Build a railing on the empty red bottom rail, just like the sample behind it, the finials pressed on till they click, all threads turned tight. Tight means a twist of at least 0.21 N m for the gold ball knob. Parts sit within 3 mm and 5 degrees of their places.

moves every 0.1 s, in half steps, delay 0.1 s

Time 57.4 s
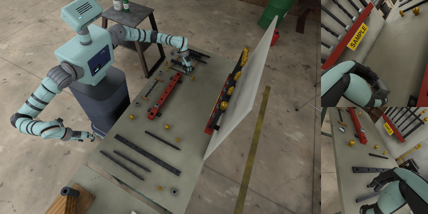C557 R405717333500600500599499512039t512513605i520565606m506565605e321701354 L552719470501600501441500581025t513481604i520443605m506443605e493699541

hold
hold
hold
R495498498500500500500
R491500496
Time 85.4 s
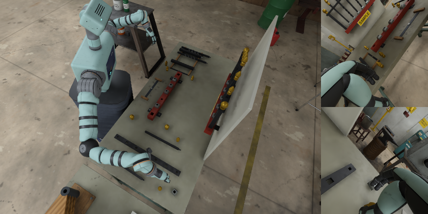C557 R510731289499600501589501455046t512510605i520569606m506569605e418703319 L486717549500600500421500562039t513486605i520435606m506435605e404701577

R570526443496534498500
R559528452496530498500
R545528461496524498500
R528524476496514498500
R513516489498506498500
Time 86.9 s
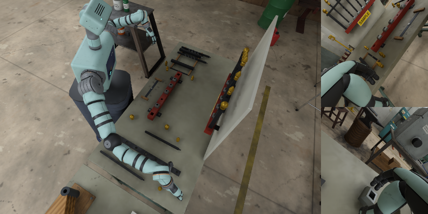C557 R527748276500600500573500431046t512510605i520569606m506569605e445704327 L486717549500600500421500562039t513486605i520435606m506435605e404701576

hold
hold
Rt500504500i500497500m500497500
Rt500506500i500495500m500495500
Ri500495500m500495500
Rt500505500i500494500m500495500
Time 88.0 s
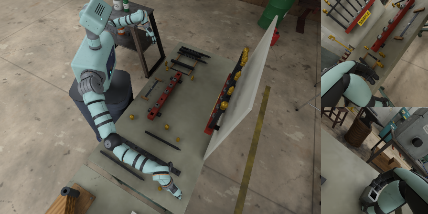C557 R527749276500600500573500431028t512518605i520558606m506558605e445704328 L486717550500600500421500562039t513486605i520435606m506435605e404701576

Rt501507499i499496499m500498499
Rt501512497i499494498m500496498
Rt502516496i499493498m499494498
Ri499493498
Rt502516496i499491498m499493498
Rm500493498
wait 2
R498490500
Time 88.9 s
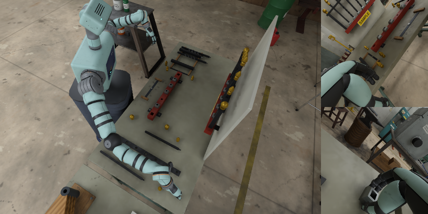C557 R527749275500600500573500431025t513519605i521556606m505557605e445704328 L486717550500600500421500562039t513486605i520435606m506435605e404701576

R498480502
R499466514500498500500
R496460530500496500500
R494462555500492500500
R491466577502490500500
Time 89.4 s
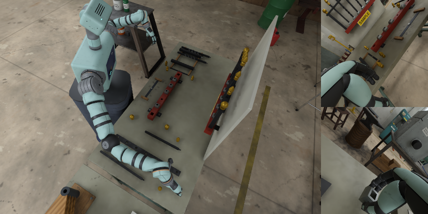C557 R527742280500600499574499433025t513519605i521557606m505557605e443704326 L487717549500600500421500562039t513486605i520435606m506435605e404701576

R490474595502488500500
R491478605502486502500
R491480609502484502500
R491482609502484500500
R489482609502484500500
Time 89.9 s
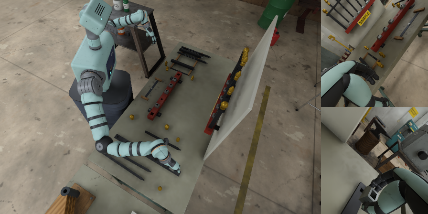C557 R524736310501600499583499444025t513519605i521557606m505557605e433711326 L487717550500600500421500562039t513486605i520435606m506435605e404701576

R489480609502486502500
R491480609502486502500
R491480607502484502500
R491482601502486502500
R492484589502488500500
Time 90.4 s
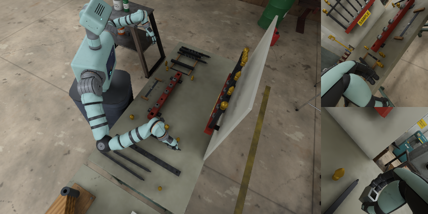C557 R522732336500600499589500455025t513519605i521557606m505557605e433713328 L486717550500600500421500562039t513486605i520435606m506435605e404701576

R494486565502490500500
R495490540
R497494520
R498496506500498500500
hold
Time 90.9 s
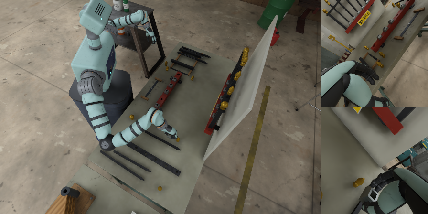C557 R521730349500600499592500460025t513519605i521557606m505557605e437714330 L487717550500600500421500562039t513486605i520435606m506435605e404701576

hold
R498498498502500500500 B500501499
B500507492
B501517478
R498494506 B503529462
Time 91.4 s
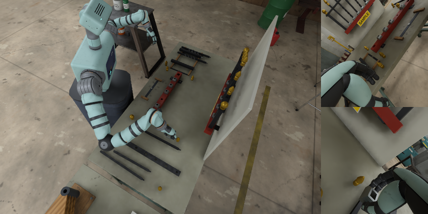C557 R520730348500600501591500458025t513519605i521557606m505557605e436714331 L488716549500600501423500563039t513486605i520435606m506435605e405701578

B504540449
B504547439
B505551433
B505553432
B505551434
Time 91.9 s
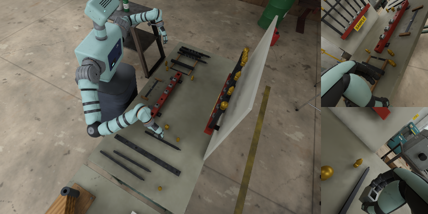C557 R500730351500600500580500440025t513519605i521557606m505557605e416714349 L514717554500600500438500579039t513486605i520435606m506435605e436701597

B505545441
B504537452
B502526465
B501514481
R492498493500500500500
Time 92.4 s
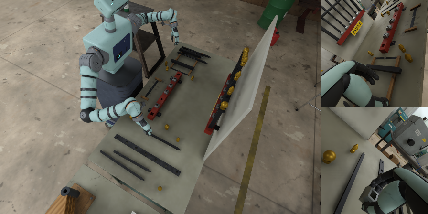C557 R486730355500600500567500426025t513519605i521557606m505557605e400714371 L536717552500600500454500589039t513486605i520435606m506435605e470701609

R493498495
hold
hold
hold
hold
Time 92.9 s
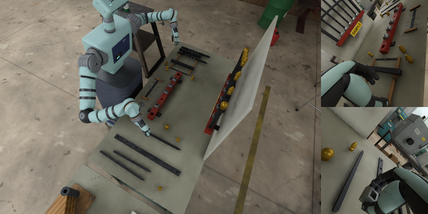C557 R485730354500600500567500426025t513519605i521557606m505557605e400714372 L535717551500600500454500589039t513486605i520435606m506435605e471701610

Rt501515496i498490497
hold
hold
hold
R503492514500498500500
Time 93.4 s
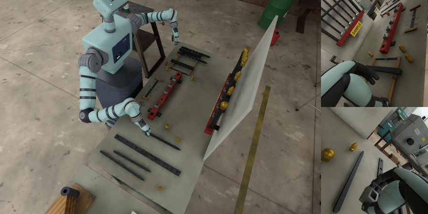C557 R485730354500600500567500426025t512519605i520556606m505557605e400714372 L535717551500600500454500589039t513486605i520435606m506435605e471701610

R509488529500496500500
R518482551500492500500
R527474572500488500500
R532470585500486500500
R534470593502484499500
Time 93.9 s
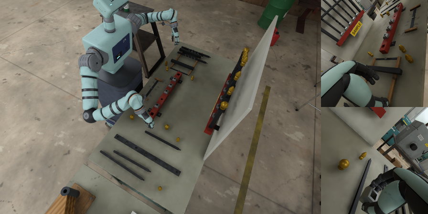C557 R490726367500600499572500431025t512519605i520556606m505557605e405714372 L535717551500600500454500589039t513486605i520435606m506435605e471701610

R536468597502484499500e566498508
R536468597500484500500e572496511
R533480596500484500500e569494515
R532494594502486499500e565500520
R530512590502488499500e557512531
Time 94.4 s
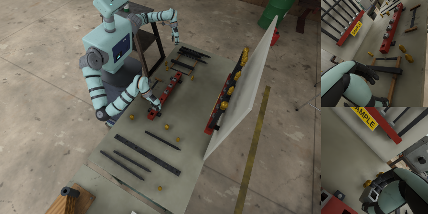C557 R500720394500600499582499442025t512519605i520556606m505557605e423713374 L536717551500600500454500589039t513486605i520435606m506435605e471701610

R529528589502488499500e549524542
R527540588502490499500e542530548
R525546584500490500500
R519544569502492499500
R514542552502494499500
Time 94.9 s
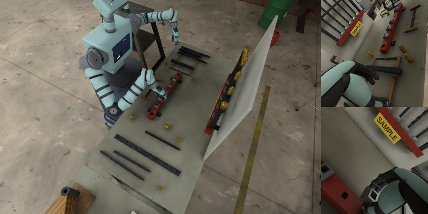C557 R509730418500600499587500451025t512519605i520556606m505557605e436719385 L536717552500600500454500589039t513486605i520435606m506435605e471701610

R507532530
R500518513
R497506504
R497500499
hold
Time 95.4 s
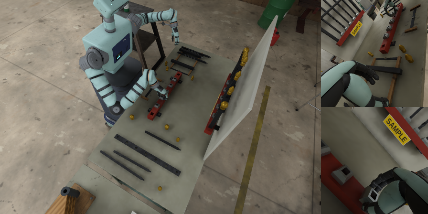C557 R510737424500600500588500452025t512519605i520556606m505557605e438722390 L536717551500600500454500589039t513486605i520435606m506435605e471701610

hold
hold
hold
R496496497
R497496495
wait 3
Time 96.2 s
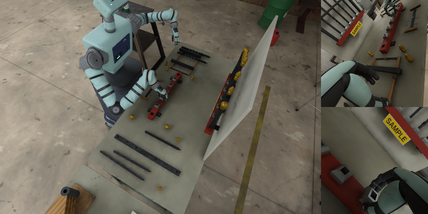C557 R510737423500600500588500452025t512519605i520556606m505557605e437722389 L536717552500600500454500589039t513486605i520435606m506435605e471701610

R498504501499502498500
R498510501499506498500
R498512501
R498508501500502500500
R497502499
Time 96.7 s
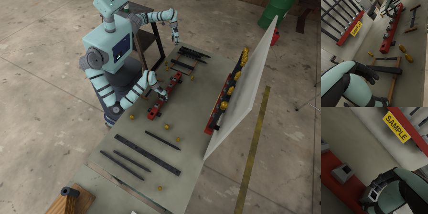C557 R511740424501600499587499450025t512519605i520556606m505557605e437723390 L536717552500600500454500589039t513486605i520435606m506435605e471701610

R497498499
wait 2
Rt501508499i499495499m500497499
Rt500501500i500500501m500499500
Rt500499500i500501500m500501500
Rt500499500i500502500m500502500
Rt500498500i500502499m500502500
Rt500498500i500503500m500503500
R497498499t501494500i500508500m500506500
Rt501497500i500506500
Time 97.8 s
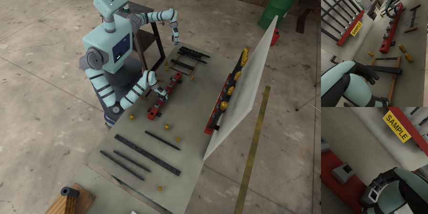C557 R511740424501600499586499450035t512514605i520561606m506562605e437723390 L536717552500600500454500589039t513486605i520435606m506435605e471701610

hold
Rt500501500
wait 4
R497484499 L505498509500504500500t500498500i500501500m500501500
R494472497 L516500521500510500500t500494499i500504499m500503499
R484462486498496501500 L531502536500520500500t500497500i500503500m500502500
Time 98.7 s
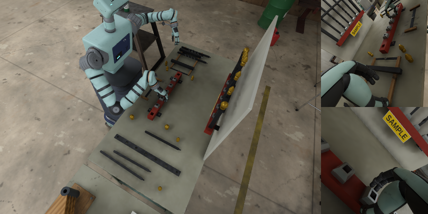C557 R511739424501600499586499450039t513514605i520565606m506565605e437723390 L536717552500600500455500589038t513486605i520435606m506435605e472701610

R471458470498492501500 L544506544500528500500t500497500i500502500m500502500
R453466450498486501500 L549510537502532499500t500493499i499504500m500504500
R438478435499482503500 L551514523501536497500t500499500i500501500m500501500
R430484429499480503500 L548518504501536497500t500502500e562498476
R427488423499480503500 L544520493502536499500m500499500e565502470
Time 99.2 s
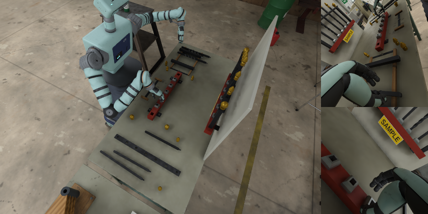C557 R501730414500600498591499459039t513514605i520565606m506565605e428720381 L549720562500600499481501598027t513479604i520440605m506440605e482699608

R427490423500478504500 L544520488502536499500t500502500
R428490425500478504500 L545522487502536499500
R428490425499478503500e388472481 L548522488501536497500
R425490424499480503500e390474493 L545522487501536497500
R423486428499480503500e394474505 L544522485501536497500
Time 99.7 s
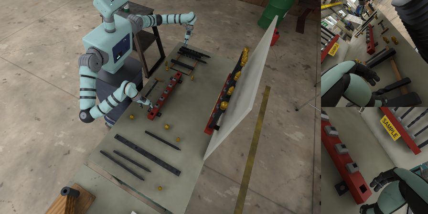C557 R482728393498600498598501479039t512514605i520565606m506565605e397713371 L562727559499600500516501599031t513482604i520439605m506439605e500698598

R419484434498480501500e401476514 L543522486501534497500
R415480443500482500500e406480523 L537526489502530499500
R412478450503484501500e413484528 L529528491502524499500
R411474452503484501500e425488533 L518522495501516497500
R410474455502484499500 L507518496
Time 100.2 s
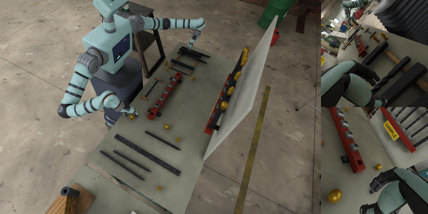C557 R459723376499600498600501497039t512514605i520565606m506565605e369707376 L573735556499600499545501589031t513482604i520439605m506439605e516697583

R415476459502484499500 L501508497502502499500
R424478464503486501500
R442484472503490501500
R464490483501494502500
R483496493
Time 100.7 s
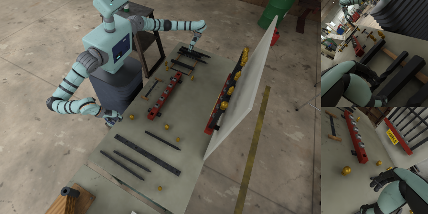C557 R439717365501600499599499511039t512514605i520565606m506565605e354704385 L574738556500600500548500588031t513482604i520439605m506439605e517698581

R495498498
hold
hold
hold
hold
R498500501
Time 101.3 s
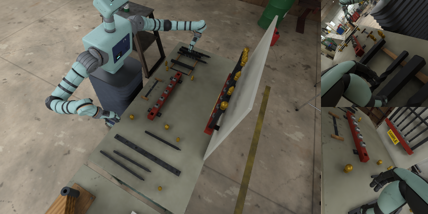C557 R437716364500600499599500512039t512514605i520565606m506565605e353704385 L575738555500600500548500588031t513482604i520439605m506439605e517698581

hold
hold
hold
L496506502t500499500i500501500
L497516504t500495499i500503499m500502499
L499518503t500498500i500502500m500502500
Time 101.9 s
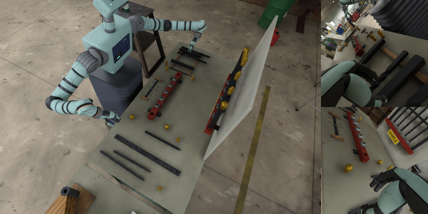C557 R437717364500600499599500512039t512514605i520565606m506565605e353704385 L574739556500600500548500588030t513482604i520439605m506439605e517699580

L498516501t500498500m500501500
L497516499t501494499i500503500m500503500
L497516499t500500501i500501500m500500501
L498512501t500496500i500503500m500502500
L498508501t499503500i500499500m500500501
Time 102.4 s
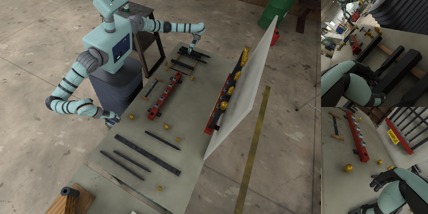C557 R437717364500600499599500512039t512514605i520565606m506565605e353704385 L574744556500600500548500588022t513477604i520442605m506441605e517701579

hold
Lt500503500
L498498501m500500499
hold
Lt500498500i500502500m500504499
Lt500496500i500504500
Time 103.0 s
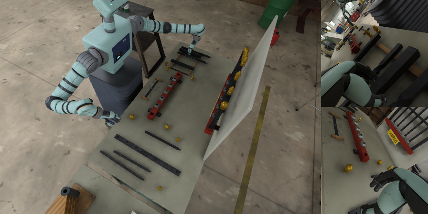C557 R437717364500600499599500512039t512514605i520565606m506565605e353704385 L574746556500600500548500588026t513480604i520441605m505442605e517702579

Li500504500m500504500
Lt500496500i500505500m500504500
Lt500497500i500503500m500499500
Lt500501500i500501500m499500500
Lt500493498i499504499m500504499
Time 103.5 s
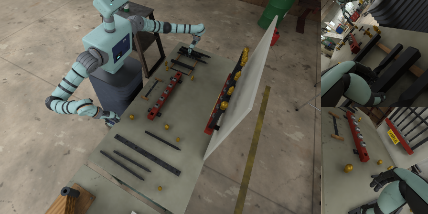C557 R437717364500600499599500512039t512514605i520565606m506565605e353704385 L574746556500600500548500588018t513476604i520445606m505444605e517702579

Lt501484495i498508497m500509497
Lt502479492i498512496m500511495
hold
Lt502480493m499511496
Li499512496
hold
Lt503480492
hold
Lt504480492
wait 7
L498488501
L497478499499498498500
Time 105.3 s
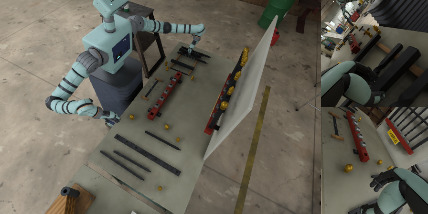C557 R437717364500600499599500512039t512514605i520565606m506565605e353704385 L575746556500600500548500588014t514474604i521447605m506447605e517702579

L494462494498498496500
L490448485496500493500
R496498500 L484434466492502484500
L475430450490502478500
L470430439488500473500e469524519
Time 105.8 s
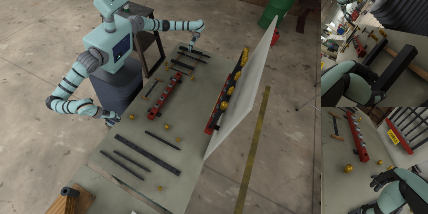C557 R437717365500600499599500512039t512514605i520565606m506565605e353704385 L573734550509600496548499588014t515474604i521447605m506447605e514701584

L469434433484500470500e472534508
L468434431482502471500
L469436428484502470500
L468442427484502470500
L465452426483502473500
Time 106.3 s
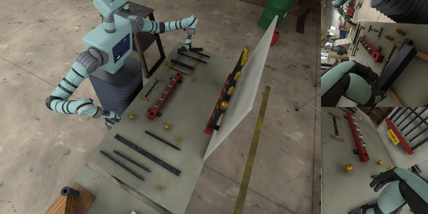C557 R437717365500600499599500512039t512514605i520565606m506565605e353704385 L566718531537592484548497588014t516474604i521446605m506448605e507708587

L463468422486502474500e492550464
L462484416488502477500
L462498412490502481500
L459506411490502481500
L459510415491502482500e481556435
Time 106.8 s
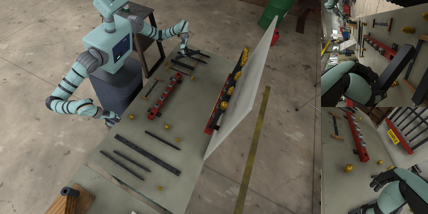C557 R437717365500600499599500512039t512514605i520565606m506565605e353704385 L557714508556579474548495588014t516474604i521446605m506448605e504720577

L465508426492502486500
L473504446493502490500
L480500467494500494500
L490498485498500496500
hold
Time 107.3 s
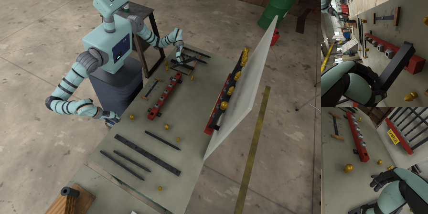C557 R437717364500600499599500512039t512514605i520565606m506565605e353704385 L550716492563571469548495588014t517474604i521446605m506448605e500731564

hold
L497494504
hold
B498493500
B494480500
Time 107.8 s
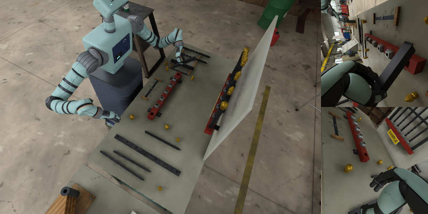C557 R437717364500600499599500512039t512514605i520565606m506565605e353704385 L550716492563571469548496587014t517474604i521446605m506448605e500731563

B490466499
B486456499
B484448499
B483445499
B484446499
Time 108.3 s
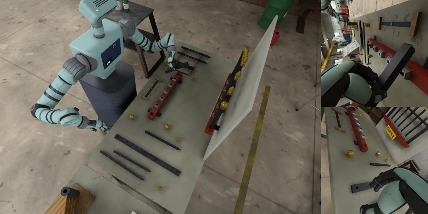C557 R419717347500600500599500511039t512514605i520565606m506565605e338704371 L533716474563571468549495587014t517474604i521446605m506448605e486731549

B485451500
R504496507500500500500 B488460500
B492471499
B495485499
hold
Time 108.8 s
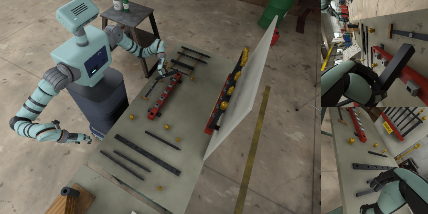C557 R402717331501600500599499511039t512514605i520565606m506565605e321704353 L517716457563571469549495587014t517474604i521446605m506448605e468731531

R505492509
hold
hold
hold
hold
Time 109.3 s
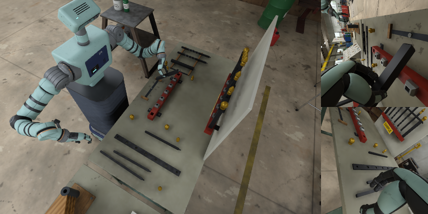C557 R403717332500600500599500511039t512514605i520565606m506565605e320704353 L518716458563571468549496587014t517474604i521446605m506448605e467731530

hold
hold
hold
L496494502
L487494489501498497500
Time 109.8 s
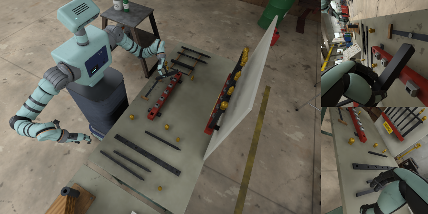C557 R403717332500600500599500511039t512514605i520565606m506565605e320704353 L517716458563571468549496587014t517474604i521446605m506448605e467731530

L477496474503498494500
L463498452508496489500e499512464
L450500434512492484500e500516445
L440502419513490482500e500518432
L434504411514492479500e498516421
